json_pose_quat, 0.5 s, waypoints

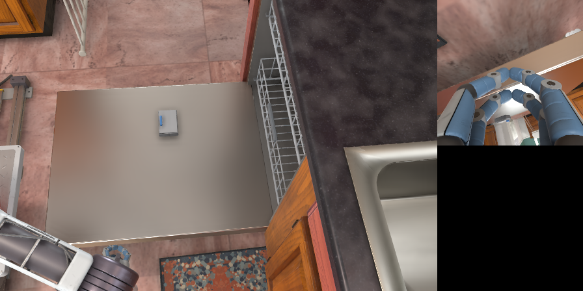R 599 -9 198, -7 62 -78, -92 25 29, 0, tips 18 -7 146, 18 6 146, -18 9 146, -18 -4 146. Base. Camera 873 -334 1640, 8 44 -89, 99 -10 4
{"arm": {"position": [0.599, -0.009, 0.198], "rotation": [0.157, -0.537, 0.775, 0.294], "gripper": 0.000, "thumb": [0.018, -0.007, 0.146], "index": [0.018, 0.006, 0.146], "middle": [-0.018, 0.009, 0.146], "ring": [-0.018, -0.004, 0.146]}, "base": [0.000, 0.000, 0.000]}

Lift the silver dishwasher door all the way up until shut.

{"arm": {"position": [0.603, 0.009, 0.086], "rotation": [0.256, -0.633, 0.677, 0.276], "thumb": [0.018, -0.004, 0.145], "index": [0.018, 0.003, 0.145], "middle": [-0.018, 0.005, 0.145], "ring": [-0.018, -0.002, 0.144]}}
